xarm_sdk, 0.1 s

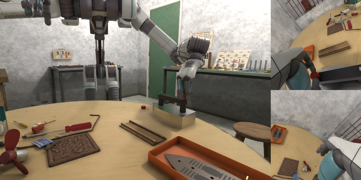R 612 -212 423, 0 0 -100, 100 0 0, 119, tips 21 -14 152, 30 130 154, 6 130 155. L 659 312 115, 0 2 -100, -71 70 2, 10, tips 25 -36 132, 26 -78 135, 9 -54 80. Base. Camera 1236 -54 291, -95 25 -21, 25 97 0
right.set_servo_cartesian([612.5, -211.5, 422.5, -179.9, 0.2, 90.1])
right.set_gripper_position(850)
right.move_thumb(21.3, -13.6, 151.9)
right.move_index(30.0, 129.6, 153.6)
right.move_middle(5.7, 130.3, 154.5)
left.set_servo_cartesian([659.3, 312.1, 114.5, 179.0, 0.7, -134.6])
left.set_gripper_position(70)
left.move_thumb(24.7, -36.1, 132.4)
left.move_index(26.2, -78.1, 135.2)
left.move_middle(8.6, -54.4, 80.2)
base.move(0.0, 0.0, 0.0)

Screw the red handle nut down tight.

right.set_servo_cartesian([612.4, -211.8, 422.3, -179.9, 0.1, 90.1])
right.move_index(30.0, 129.5, 153.6)
right.move_middle(5.7, 130.2, 154.5)
left.set_servo_cartesian([660.3, 311.2, 114.6, 179.7, -0.1, -157.3])
left.set_gripper_position(0)
left.move_thumb(24.8, -40.3, 131.0)
left.move_index(27.2, -71.9, 132.7)
left.move_middle(8.6, -55.4, 79.0)
base.move(-0.1, 0.1, 0.0)
